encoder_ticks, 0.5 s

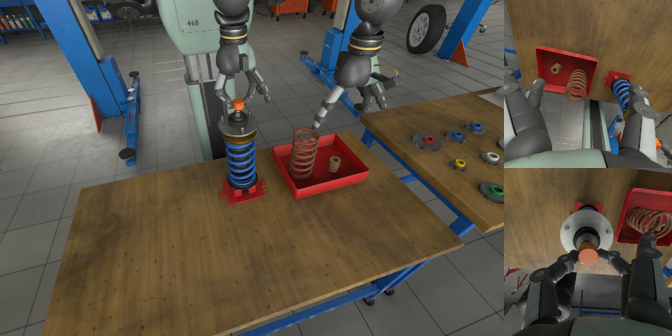R joints 127 10 -112 109 -64 29 90, 445 1 371, 0 -1 -100, -17 99 -1, 24, tips 0 -21 144, 23 84 143, 0 20 146, -23 79 145. L joints 127 26 -133 88 -67 34 -115, 595 223 371, 0 0 -100, 14 -99 0, 126, tips 0 76 145, 23 -102 129, 0 -74 146, -23 -100 131. Torso joints 771. Base. Camera 990 -126 686, -67 20 -72, 30 95 -2
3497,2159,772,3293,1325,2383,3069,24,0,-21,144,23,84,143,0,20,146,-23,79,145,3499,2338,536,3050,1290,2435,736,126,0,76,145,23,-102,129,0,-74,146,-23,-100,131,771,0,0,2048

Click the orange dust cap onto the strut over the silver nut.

3481,2175,768,3308,1338,2359,3072,8,0,21,116,23,90,139,0,-38,94,-23,78,145,3498,2339,535,3050,1290,2435,736,126,0,75,145,23,-103,130,0,-74,146,-23,-103,129,771,0,0,2048
